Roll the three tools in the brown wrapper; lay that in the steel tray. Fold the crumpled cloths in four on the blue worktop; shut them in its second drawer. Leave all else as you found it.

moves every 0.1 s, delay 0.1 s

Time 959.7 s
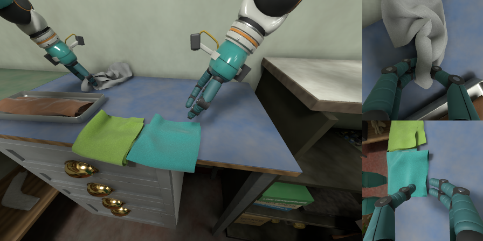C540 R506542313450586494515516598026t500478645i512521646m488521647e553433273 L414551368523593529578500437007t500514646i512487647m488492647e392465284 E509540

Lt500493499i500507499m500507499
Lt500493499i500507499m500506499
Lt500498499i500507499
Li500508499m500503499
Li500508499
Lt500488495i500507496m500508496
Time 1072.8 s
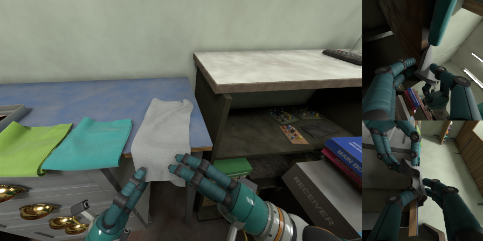C540 R500557282416487552502402479000t500491647i512507648m488509648e606536213 L478567283551453572505418443025t500522645i512479647m488479647e448548182 E494540

Lt500495500i500505500m500505500
Lt500495500i500505500m500505500
Lt500496500i500505500m500505500
Lt500495500i500505500m500505500
Lt500495500i500505500m500505500
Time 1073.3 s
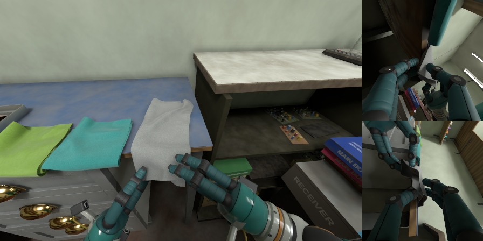C540 R500557282416487552502402479000t500491647i512507648m488509648e606536213 L478567283551453572505418443012t500515645i512486647m488486647e448548182 E494540

Lt500495500i500505500m500505500
Lt500495500i500505500m500505500
Lt500495500i500505500m500505500
Lt500495500i500505500m500505500
Lt500495500i500506500m500506500
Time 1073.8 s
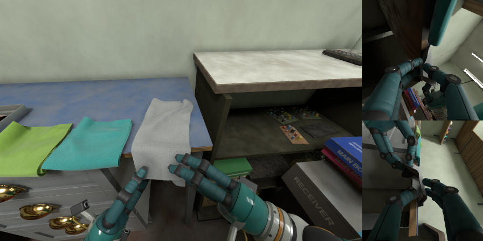C540 R500557282416487552502402479000t500491647i512507648m488509648e606536213 L478567283551453572505418443000t500508646i512492647m488492647e448548182 E494540

Lt500493499i500507499m500507499
Lt500493497i500506497m500506497
Lt500484492i500513494m500513494
Lt500476486i500519490m500519490
Lt500475486i500520490m500520490
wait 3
L500499500
hold
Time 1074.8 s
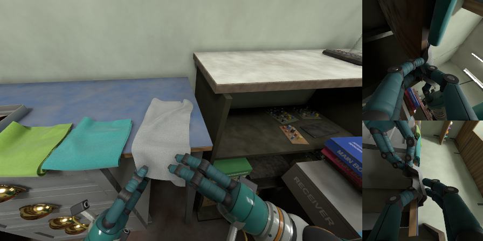C540 R499557282416487552502402479000t500491647i512507648m488509648e606536213 L478567283551453572505418443000t500506646i512495648m488495647e448548182 E494540

L500499499
Le495500499
hold
L500500500
hold
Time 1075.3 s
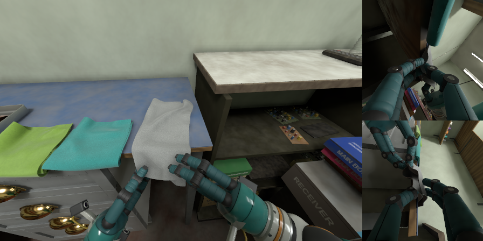C540 R500557282416487552502402479000t500491647i512507648m488509648e606536213 L478567283551453572505418443000t500506646i512495648m488495647e447548182 E494540

hold
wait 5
R501499499 L500496497497500500500
R502499499501501500500 L500492494493500500500e505496478
R502499498502501500500 L500491492491500499500
R502499498502500500500 L500490492491500499500
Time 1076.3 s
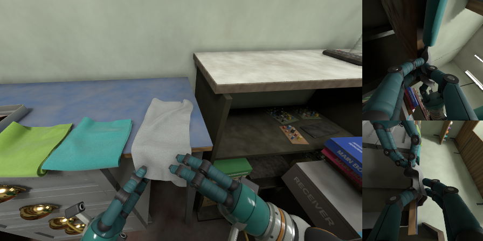C540 R500557281416486553502402478000t500491647i512507648m488509648e606536212 L478565281551458575505414449000t500506646i512495648m488495647e448547177 E494540

R502498499502500500500 L500490493492500499500
R502499499502500500500 L499491493492500499500e504493479
R502499498 L500491493491500499500
R502499498502500501500 L500491493491500499500
R502499498 L500491492492500499500
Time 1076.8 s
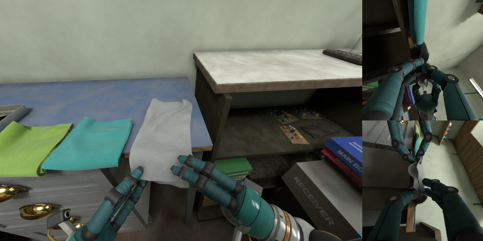C540 R501556280416484552503403474000t500491647i512507648m488509648e607535211 L478559277550471582503406465000t500506646i512495648m488495647e448543163 E494540

R501498499 L499490493491500499500
R501493499494500499500 L499488496488501499500
R500488500487501498500 L499486499485503499500
R500486500484501498500 L499485500484503498500e445494494
R500486500484501498500 L499484500484503498500e431493506
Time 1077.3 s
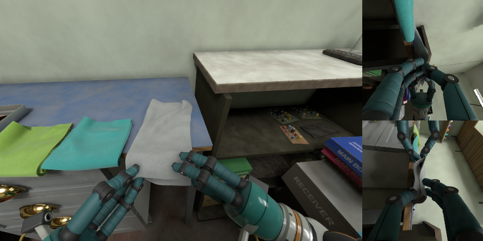C540 R501553280416491554501401486000t500491647i512507648m488509648e609534209 L478553275552488585501401485000t500506646i512495648m488496647e440540156 E494540

R499485500483501498500 L500485500484503498500
R499485500483501499500t500526485 L500484501484503498500
R500484500484501499500 L499483502484503498500
R500485500484501498500 L497485502483503498500
R500486500483501498500 L497487501483503499500
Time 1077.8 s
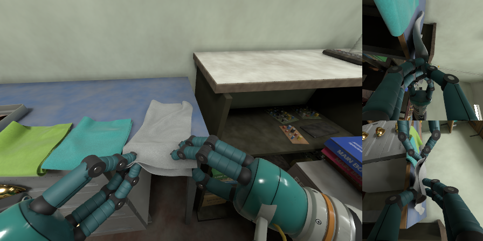C540 R501544280417513555498402519000t500491647i512507648m488509648e608534201 L478544275558513581497402519000t500506646i512495648m488496647e389528179 E494540

R499485501483501499500 L498486501483503499500
R499485505483501498500 L498485505483503498500
R498484509483501497500 L497484510483503497500
R498484510483501497500 L497484511482503496500
R498484510482501497500 L497484511482503496500
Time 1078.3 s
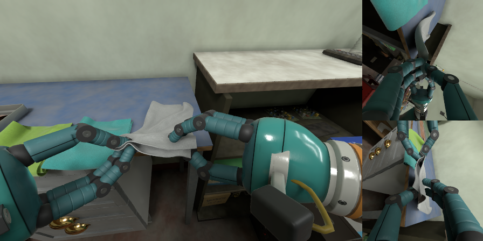C540 R501537282419530550496412547000t500491647i512507648m488509648e602539203 L477538278562533571495411546000t500506646i512495648m488496647e375514202 E494540

R498484510482501497500 L498484511483503496500e488465533
R498484511483501496500 L498483511483504496500e491464529
R498483511483501496500 L498483511482504495500e491458530
R498485510482502497500 L498484511482503495500e493454531
R498484510482502497500 L498483511482503496500e496451528
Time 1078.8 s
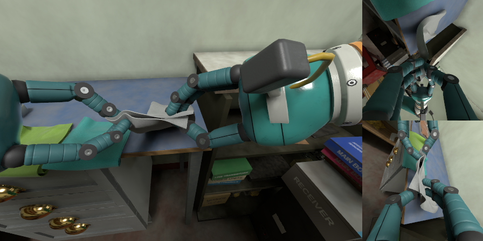C540 R500529287422550539493432573000t500491647i512507648m488509648e594541223 L476530283569548553492432572000t500506646i512495648m488496647e368494220 E494540

R498484511483501497500 L497483511483503496500e499451524
R498482514487500497500 L497482513487502497500e501455520
R497483516490500497500 L497482516490501498500e503462517
R497480517492501498500 L497480517491500498500
R497480517492501498500e485485532 L497480517492500498500
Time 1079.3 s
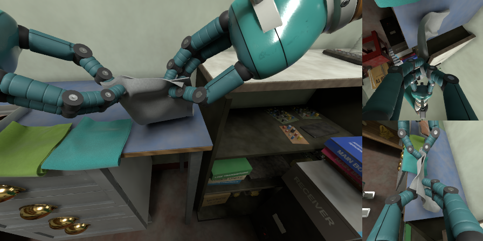C540 R499519294426562526492453588000t500491647i512507648m488509648e587535245 L475520290574556538492452587000t500506646i512495648m488496647e368470233 E494540

R497482517492500498500 L497481516492501498500
R497481517493500498500t500526486 L497481517491501498500
R497481517493501498500 L497481517491500498500
R497481517493501498500 L498481516492500498500
R497481519495501498500 L498481518495500498500
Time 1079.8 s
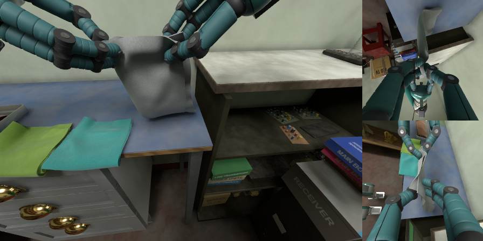C540 R497508304428568517491467594000t500492647i512507648m488509648e579524264 L473509300576559528491467594000t500506646i512495648m488496647e371461238 E494540

R497482521497501498500 L497482521497500499500
R497483522498500498500 L497483522
R498483523499500498500 L497482522498500500500e507496511
R497482523 L497482522e507495511
R497483522499501499500 L497483521499500499500e507497511
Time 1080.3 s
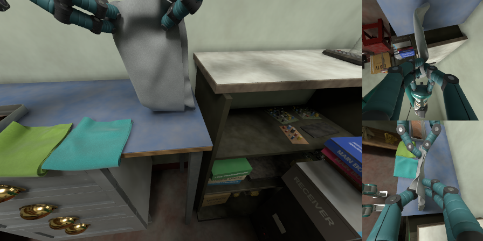C540 R495499316431570514491471595000t500492647i512507648m488509648e574513275 L472500311577559525491471595000t500506646i512495648m488496647e374460244 E494540

R498487520 L498486519
R498488518 L498488518
R499489517 L498489517
R499490516 L498490516
R499494510 L499494510
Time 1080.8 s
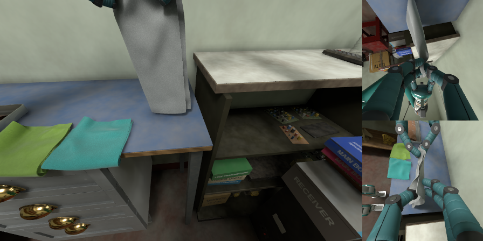C540 R495492325431571514491473596000t500492647i512507648m488509648e572506280 L471493320577559524491472596000t500506646i512495648m488496647e377460248 E494540

hold
hold
hold
hold
hold
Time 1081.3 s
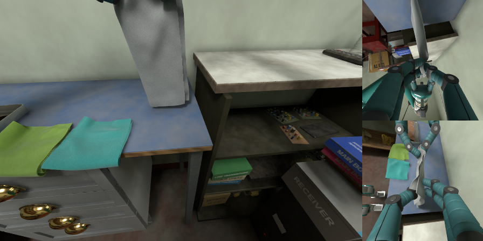C540 R494491326431571514491472596000t500492647i512507648m488509648e571504282 L471493322577559525491472596000t500506646i512495648m488496647e378460250 E494540

hold
hold
hold
hold
hold
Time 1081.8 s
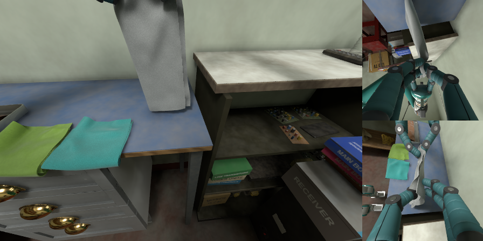C540 R494491326431571514491472596000t500492647i512507648m488509648e571504282 L471493322577559525491472596000t500506646i512495648m488496647e378460250 E494540

hold
hold
hold
hold
hold
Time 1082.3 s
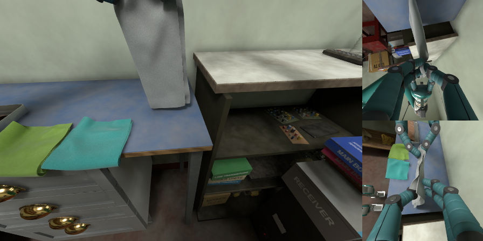C540 R494491326431571514491472596000t500492647i512507648m488509648e571504282 L471493322577559525491472596000t500506646i512495648m488496647e378460250 E494540

hold
hold
hold
hold
hold
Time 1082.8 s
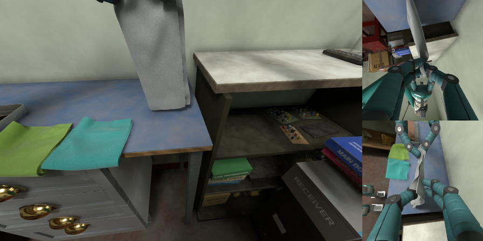C540 R494491326431571514491472596000t500492647i512507648m488509648e571504282 L471493322577559525491472596000t500506646i512495648m488496647e378460250 E494540

hold
hold
R499500500 L498499500
R498500500 L497498500
R497500500500500499500 L497497500
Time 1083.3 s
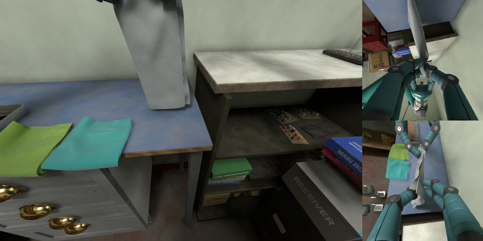C540 R494491326431571514491472596000t500492647i512507648m488509648e571504282 L470492322577559525491472596000t500506646i512495648m488496647e378460250 E494540

R497500500 L497498500
R498500500 L497498500
R498501500 L497498500
R498500500 L497498500
R498500500 L497498500
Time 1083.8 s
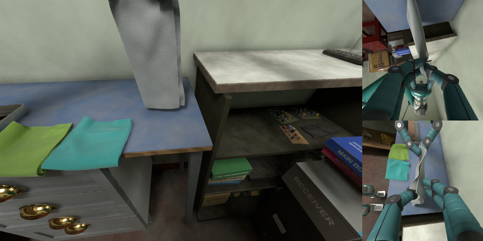C540 R492492326432572514491472596000t500492647i512507648m488509648e570503282 L469491322577559525491472596000t500506646i512495648m488496647e378459249 E494540

hold
hold
hold
hold
hold
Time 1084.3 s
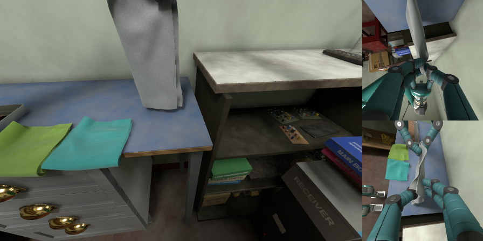C540 R492492326432572514491472596000t500492647i512507648m488509648e569503282 L468491322577559525491472596000t500506646i512495648m488496647e377459249 E494540

hold
hold
hold
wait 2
R502505481 L502507481
R504512462 L504515462e485494477
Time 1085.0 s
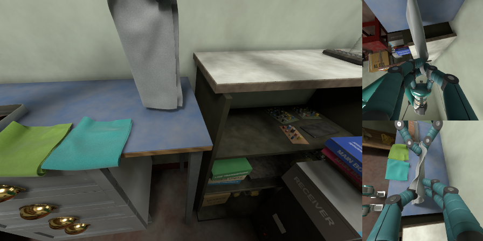C540 R492492324432572514491473596000t500492647i512507648m488509648e570505281 L469492319577559524491472596000t500506646i512495648m488496647e376459247 E494540

R505520454e521524481 L504522454
R504526455e524524478 L504526455
R504534459 L504534459
R504538463 L503539464
R503540467 L503541468
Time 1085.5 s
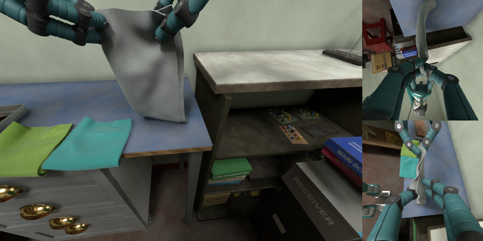C540 R496510303432572515491472596000t500492647i512507648m488509648e582522270 L472509299577559525491472595000t500506646i512495648m488496647e371461238 E494540

R503540471 L503541471
R502539476 L502539476
R502537480 L502537481e499510500
R502532485 L501533485e501509502
R502527489 L501527489e501510501
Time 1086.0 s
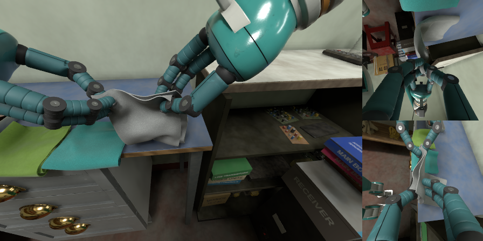C540 R496528288432572514491473596000t500492647i512507648m488509648e586533251 L472528284577558525491472596000t500506646i512495648m488496647e368466233 E494540

R501519492 L500519492500500501500e501509500
R501514494 L500514494
R500507497 L500507497
R500502500500500501500
hold
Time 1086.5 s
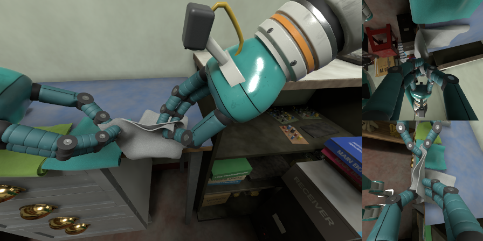C540 R496535286431571514491472596000t500492647i512507648m488509648e588535245 L472534282577559525491472596000t500506646i512495648m488496647e368469233 E494540

R500500500
hold
hold
hold
hold
L500500500
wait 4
R501495499498500499500 L500494499498500500500
R501489498496500499500 L501489498496500500500
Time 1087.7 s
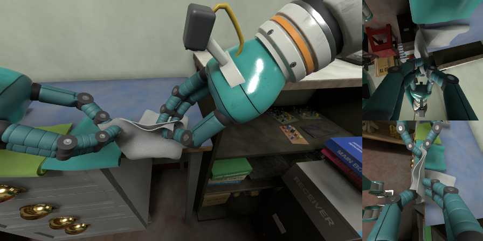C540 R496534286431572513491473596000t500492647i512507648m488509648e588535246 L472534281577559524491473596000t500506646i512495648m488496647e368469233 E494540

R501487498495500499500 L501486498495500499500
R501488497495500499500 L501486498495500499500
R501487498496500500500 L500486497495500499500
R501487498496500500500 L500486497496500500500
R500489498 L501487498497500500500
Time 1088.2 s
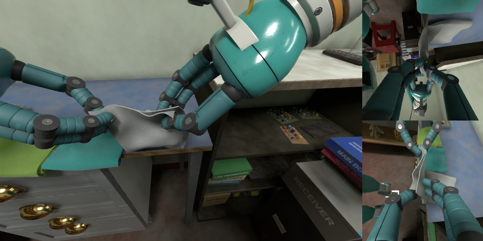C540 R496527284432573508491481598000t500492647i512507648m488509648e586533250 L472527280577560519490481598000t500506646i512495648m488496647e368466232 E494540

R500490500498500500500 L501488499
R501490500 L500489499499500499500
R501490500 L500489498
R500490500499499499500 L501488498499500500500
R500490500 L501489499
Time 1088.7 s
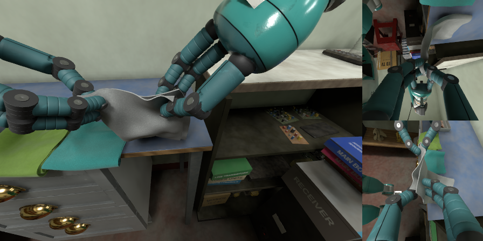C540 R496521284432573505491484598000t500492647i512507648m488509648e584530256 L473520279577561518490484598000t500506646i512495648m488496647e367462231 E494540

L500494500
R501498500 L500498500
hold
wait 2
R500497500 L500496499499500500500
R500493499499500500500 L500493499
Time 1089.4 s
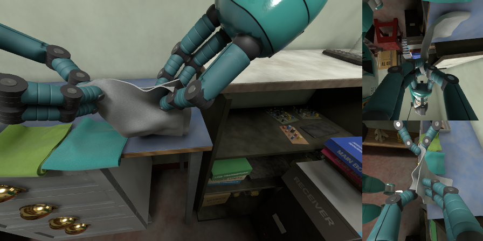C540 R497520284432573505490484598000t500492647i512507648m488509648e584529257 L473518279577561517490484598000t500506646i512495648m488496647e367461231 E494540

R500491499498500500500 L500491499499500499500
R500492499498500500500 L500491498498500499500
R500492498 L499491498498500500500e501492499
R500492498499500500500e500494507 L500491499
Re502494506 L500494499499500500500
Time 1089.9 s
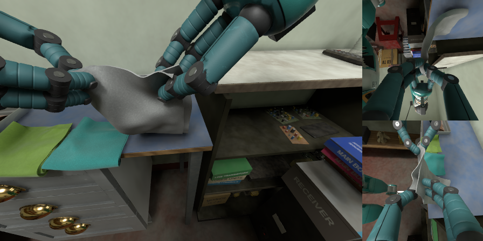C540 R497516283432573503490487599000t500492647i512507648m488509648e583527260 L473514278578561516490487599000t500506646i512495648m488496647e367458230 E494540

hold
L500500500
hold
hold
R501505499 L500506499
R501510497501500500500 L500511497501500500500
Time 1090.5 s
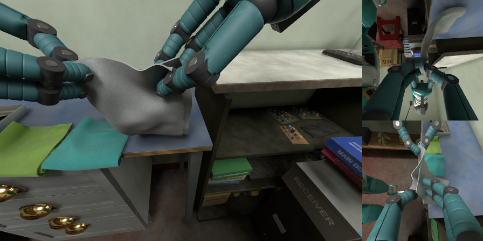C540 R497514283432573503490487599000t500492647i512507648m488509648e584526261 L473513278578561515490488599000t500506646i512495648m488496647e367458230 E494540

R501513496 L500514496502500500500
R500512496502500500500 L500513496502500500500
R500512496 L500514497502500500500
R501513496501500500500 L500514497
R501514499502500500500 L500513499501500500500
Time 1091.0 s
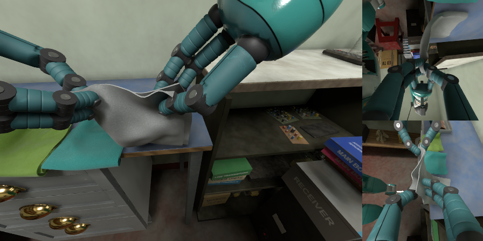C540 R497521281432573505490485598000t500492647i512507648m488509648e586530255 L473520276578561517491484598000t500506646i512495648m488496647e367461230 E494540

R500513501 L500514501501500500500
R500513502501500500500 L500515502502500500500
R500514502502500500500 L500515502
R501514502 L500514502501500501500
R501513502501500500500 L500513503502500501500
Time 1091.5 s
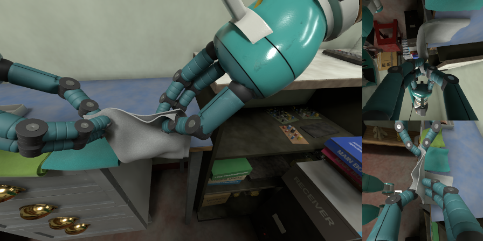C540 R497529282432573507490482598000t500492647i512507648m488509648e589532250 L473528277578560518491482598000t500506646i512495648m488496647e367466232 E494540

R500510506501501499500 L499511508501500501500e503503507
R499507511501501498500 L499509512500499502500
R499505513501500498500 L499507514500499502500
R499504514500500497500 L499505515500499502500
R498502514498501496500 L499502516498499503500
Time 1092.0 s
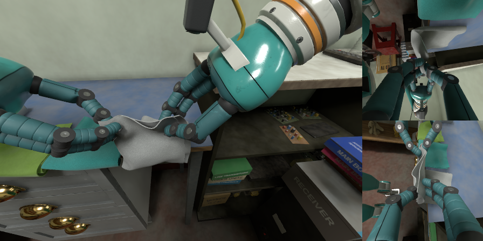C540 R497533287434575508490481598000t500492647i512507648m488509648e588531251 L473533282576562520491481598000t500506646i512495648m488496647e369468236 E494540

R498499515497501494500 L499499517496499504500
R499498516497501493500 L499498517495499505500
R498498516496501492500 L499498517495499504500
R498501514496501492500 L499501515495500504500
R498503513496501493500 L499504513495500504500
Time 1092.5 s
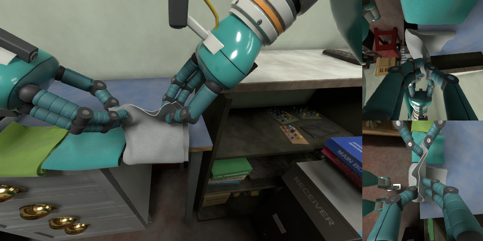C540 R496533295444582504490488599000t500492647i512507648m488509648e582525262 L473533291571569516490488599000t500506646i512495648m488496647e373468243 E494540

R499505512496501493500 L499505513495499504500
R499505512497501493500 L500505513495499503500
R499505512497500493500 L500505513495499503500
R499505512496500494500 L499505512495500504500
R499507510496500494500 L499507511495500504500
